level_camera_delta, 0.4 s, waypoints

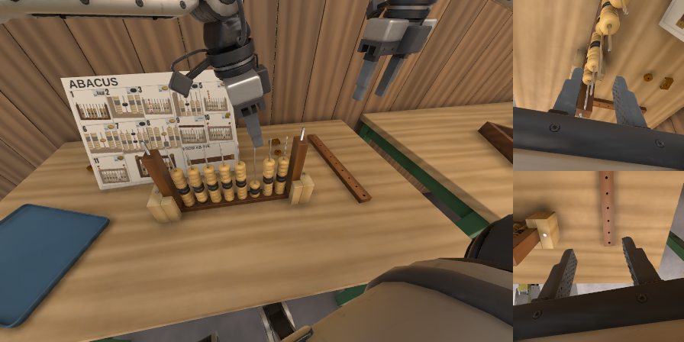R 251 136 391, 0 100 0, 93 0 37, 56. L -3 187 299, 23 97 6, -24 0 97, 36. Base. Head -23 44. Camera 396, 0 70 72, 100 0 0

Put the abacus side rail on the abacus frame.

R510638543500513500497 L368468477501527507500 B500500500
